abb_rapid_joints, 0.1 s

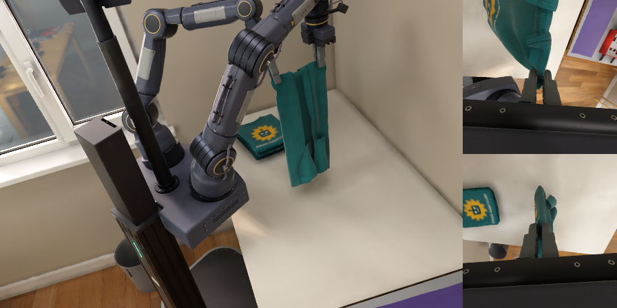R joints 12 18 22 67 -27 98 -155, 472 -300 480, 0 0 -100, -33 -95 0, 6. L joints -46 42 18 64 -2 74 42, 328 -244 479, -15 -44 -88, -29 -84 47, 8. Torso joints 594. Base. Camera -436 -996 1048, 46 65 -60, 70 -68 -20
T_ROB_R: MoveAbsJ [11.9,18.2,22.3,67.3,-26.8,98.5,-154.8], vmax, fine, tool0;
T_ROB_R: g_MoveTo 5.8;
T_ROB_L: MoveAbsJ [-45.6,42.3,18.4,63.6,-1.6,74.5,42.3], vmax, fine, tool0;
T_ROB_L: g_MoveTo 7.7;
Set_torso [594.2];
Set_base [0.0,0.0,0.0];

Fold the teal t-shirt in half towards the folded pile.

T_ROB_R: MoveAbsJ [11.7,18.1,22.3,67.4,-26.8,98.6,-154.6], vmax, fine, tool0;
T_ROB_R: g_MoveTo 4.6;
T_ROB_L: MoveAbsJ [-45.5,42.2,18.4,63.6,-1.5,74.5,42.2], vmax, fine, tool0;
T_ROB_L: g_MoveTo 8.2;
